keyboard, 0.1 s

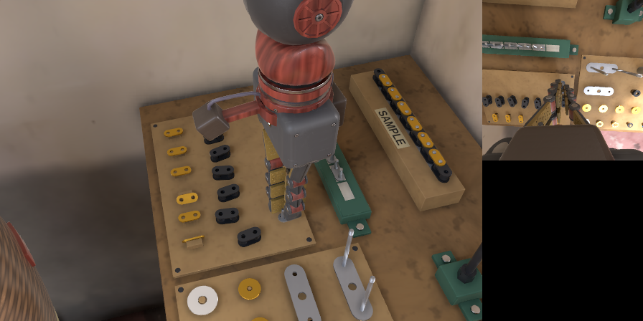R 32 461 322, 0 100 1, 32 1 -95, 4. Base. Camera 1281, -4 76 65, 100 6 0

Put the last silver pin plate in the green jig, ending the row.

> d8 r2 w4 q8 x4
